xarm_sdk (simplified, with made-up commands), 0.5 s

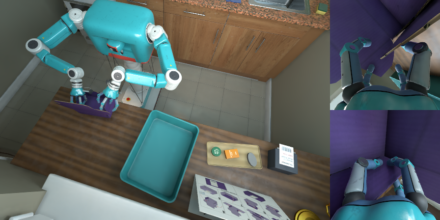R 562 -126 39, 71 11 -69, 60 -61 52, 13, tips 0 -16 120, 15 0 122, 0 10 119, -8 0 120. L 551 105 156, 62 -31 -72, -76 -1 -65, 82, tips 0 47 123, 46 0 123, 0 -48 123, -47 0 123. Base. Camera 851 541 991, -40 -11 -91, -27 96 1
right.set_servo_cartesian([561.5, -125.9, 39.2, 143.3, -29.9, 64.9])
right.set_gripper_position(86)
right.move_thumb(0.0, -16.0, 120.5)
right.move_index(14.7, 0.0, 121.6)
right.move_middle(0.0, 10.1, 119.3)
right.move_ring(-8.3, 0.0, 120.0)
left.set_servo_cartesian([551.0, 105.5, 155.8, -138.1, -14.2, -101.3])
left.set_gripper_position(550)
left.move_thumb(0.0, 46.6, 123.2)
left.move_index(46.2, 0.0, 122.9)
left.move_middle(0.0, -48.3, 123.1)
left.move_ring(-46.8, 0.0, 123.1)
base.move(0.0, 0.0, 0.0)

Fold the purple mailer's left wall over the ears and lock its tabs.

right.set_servo_cartesian([561.4, -126.5, 29.7, 144.3, -29.0, 64.8])
right.set_gripper_position(0)
right.move_thumb(0.0, 9.9, 100.6)
right.move_index(-24.3, 0.0, 84.7)
right.move_middle(0.0, -23.0, 86.5)
right.move_ring(25.6, 0.0, 84.2)
left.set_servo_cartesian([539.6, 73.4, 147.7, -139.7, -21.5, -80.7])
left.set_gripper_position(547)
left.move_thumb(0.0, 46.7, 123.2)
left.move_index(45.9, 0.0, 123.0)
left.move_middle(0.0, -47.1, 123.1)
left.move_ring(-46.0, 0.0, 123.1)
